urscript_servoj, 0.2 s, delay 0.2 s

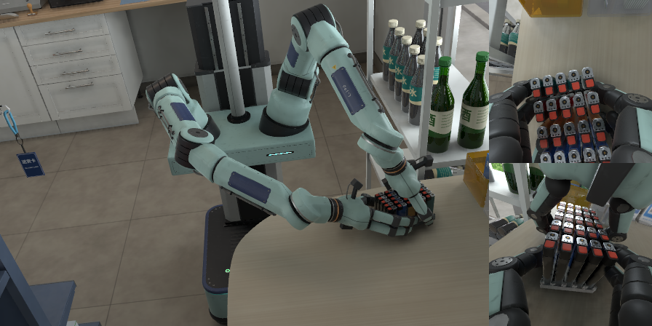R joints -12 90 49 45 -15 55 -20, 619 406 875, -21 90 -37, 95 28 15, 82, tips 0 -50 176, 15 61 178, -15 49 179. L joints -19 45 -44 86 -38 67 166, 605 468 878, -14 42 -90, 98 15 -9, 81, tips 0 49 177, 15 -61 178, -15 -49 179. Torso joints 425. Camera 1603 95 1772, -82 -5 -57, 3 99 -13
servoj([-0.2156, 1.5791, 0.8505, 0.7940, -0.2604, 0.9603, -0.3567]) # right
rq_move(118) # right
set_thumb([0.000, -0.050, 0.176]) # right
set_index([0.015, 0.061, 0.178]) # right
set_middle([-0.015, 0.049, 0.179]) # right
servoj([-0.3230, 0.7792, -0.7605, 1.5007, -0.6633, 1.1692, 2.9056]) # left
rq_move(119) # left
set_thumb([0.000, 0.049, 0.177]) # left
set_index([0.015, -0.061, 0.178]) # left
set_middle([-0.015, -0.049, 0.179]) # left
set_torso([0.425])

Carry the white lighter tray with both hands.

servoj([-0.1933, 1.5531, 0.8492, 0.8319, -0.2573, 0.9570, -0.3507]) # right
rq_move(109) # right
set_thumb([0.000, -0.052, 0.176]) # right
set_index([0.015, 0.065, 0.178]) # right
set_middle([-0.015, 0.053, 0.179]) # right
servoj([-0.3434, 0.7680, -0.7680, 1.4881, -0.6724, 1.2074, 2.8884]) # left
rq_move(109) # left
set_thumb([0.000, 0.053, 0.177]) # left
set_index([0.015, -0.066, 0.178]) # left
set_middle([-0.015, -0.053, 0.179]) # left
